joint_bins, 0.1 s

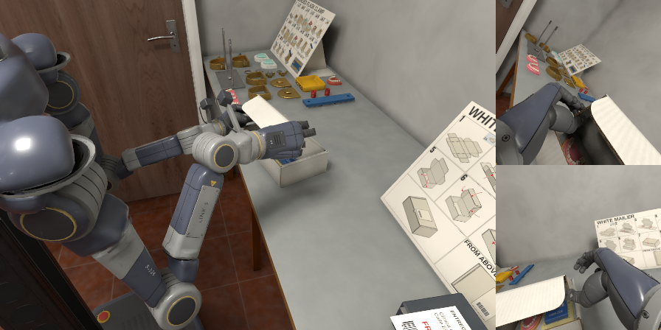R joints 21 23 -35 122 -1 -67 67, 548 -107 183, 62 55 -56, 78 -55 31, 42, tips 15 19 124, 24 75 126, 7 75 125, -10 40 66, -21 39 60. L joints 15 11 -42 100 -59 -50 144, 598 133 104, 93 -35 -14, -36 -93 -7, 0, tips 15 -38 124, 25 -52 126, 6 -51 123, -10 -43 56, -22 -42 51. Torso joints 533. Base. Camera 169 -624 598, 35 70 -62, 88 -47 -3

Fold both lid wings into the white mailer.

124 149 127 121 139 111 117 125 128 128 128 128 129 128 128 129 128 128 128 128 128 128 128 128 128 128 128 128 128 128 1 128 128 128 128 128 128 128 128 128 128 128 128 128 128 128 128 128 128 128
